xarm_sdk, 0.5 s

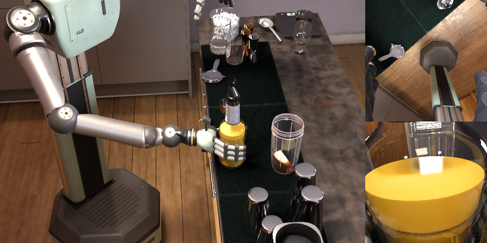R 773 64 101, 81 59 -1, 59 -81 0, 103, tips 0 -61 145, 23 60 147, 0 60 147, -23 60 147. L 515 222 431, 0 0 -100, 0 -100 0, 126, tips 0 76 145, 23 -74 147, 0 -74 147, -23 -74 147. Camera 1605 -1044 1323, -54 55 -64, 73 68 -4
right.set_servo_cartesian([773.3, 64.2, 101.3, 157.5, -89.3, 58.5])
right.set_gripper_position(695)
right.move_thumb(0.0, -61.0, 144.8)
right.move_index(23.0, 59.8, 146.8)
right.move_middle(0.0, 59.8, 146.8)
right.move_ring(-23.0, 59.8, 146.8)
left.set_servo_cartesian([514.8, 221.6, 430.6, 179.9, 0.0, 0.0])
left.set_gripper_position(850)
left.move_thumb(0.0, 75.7, 144.9)
left.move_index(23.0, -74.1, 146.5)
left.move_middle(0.0, -74.1, 146.5)
left.move_ring(-23.0, -74.1, 146.5)

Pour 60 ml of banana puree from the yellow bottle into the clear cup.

right.set_servo_cartesian([773.3, 64.2, 101.2, 158.2, -89.3, 57.8])
right.set_gripper_position(596)
right.move_thumb(0.0, -55.0, 144.8)
right.move_index(23.0, 51.0, 146.7)
right.move_middle(0.0, 51.0, 146.8)
right.move_ring(-23.0, 51.0, 146.8)
left.set_servo_cartesian([515.0, 221.6, 430.5, 179.9, 0.0, 0.0])
